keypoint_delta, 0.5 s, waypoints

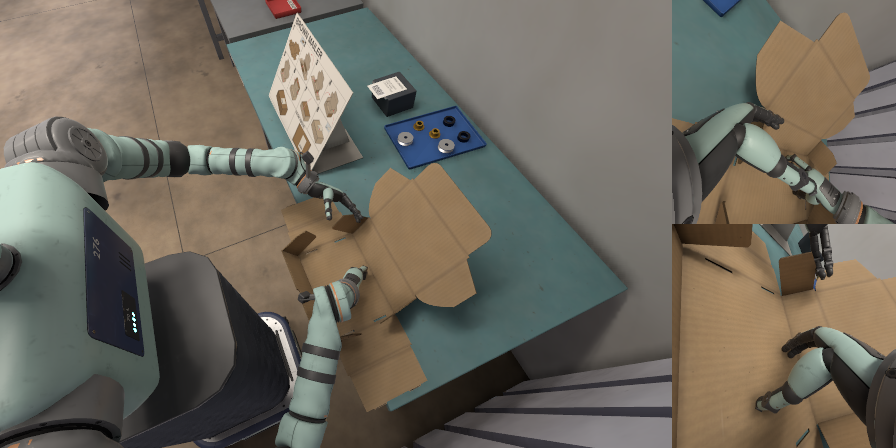R 24 795 265, 10 99 -3, 44 -1 90, 70, tips 12 -3 104, 17 80 105, 3 80 105. L 3 680 411, 38 3 -92, -74 -59 -33, 81, tips 13 11 103, 18 -89 104, 5 -89 105. Base. Camera 1589, -2 87 50, 100 3 0

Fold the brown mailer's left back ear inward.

R500506499503501503499501495t501502500i500499500m500500500 L450520478489524497513477507t500500500i500500500m497499500 B500500500
